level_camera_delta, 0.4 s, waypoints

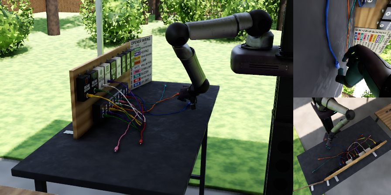R 228 625 1871, 35 63 69, -89 0 45, 11, tips 18 29 106, 18 66 108, 6 43 74, -10 40 66, -21 39 59. Base. Camera 645, 0 31 95, 100 0 0

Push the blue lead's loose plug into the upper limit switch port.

R500519500500500500501t500500500i500500500m500500499r500500500l501500500 B500500500
